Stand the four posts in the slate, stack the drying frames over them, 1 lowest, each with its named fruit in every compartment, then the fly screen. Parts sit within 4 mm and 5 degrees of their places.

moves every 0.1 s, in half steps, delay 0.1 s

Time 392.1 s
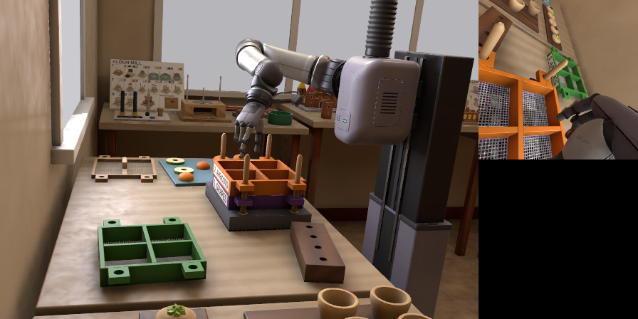C515 R506571543500600499451499413044t513500605i513577606m505536562r492534555e509520638

R413474586t500503500i500496500
R413498586t500501500
R414522584503498500500t500506500i500493500m500500499
R419548580t500502500i500499500
R422566578t500503500i500497500e525538539
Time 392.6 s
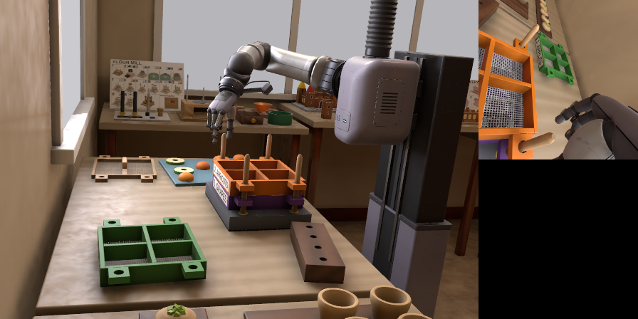C515 R488571560500600500452500412036t513505604i513570605m505537562r492534555e517523653

R425576575500498500500i500503500e523542533
R426580573i500502500m500500501e519540526
R429576571e513534518
R435570565501498501500t500499500e509530513
R448556550
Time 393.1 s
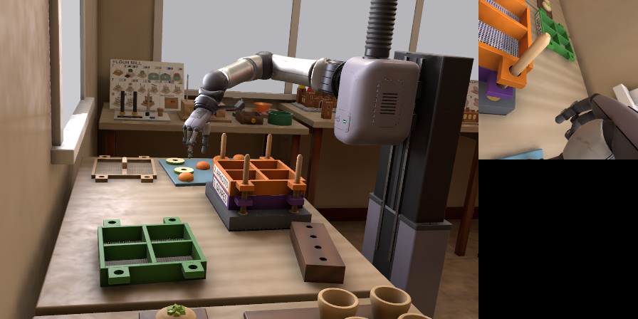C515 R473586575501600499453500412036t513506605i513573605m505536563r492534555e521530659

R465540535
R479522519
hold
R499502501
hold
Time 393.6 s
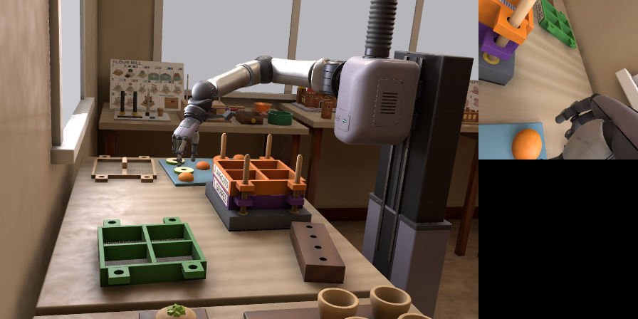C515 R468592580500600500453500412037t513505605i513573605m505536563r492534555e521532659

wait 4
R502496496
hold
hold
R501498499
hold
hold
R501506499
R501514499
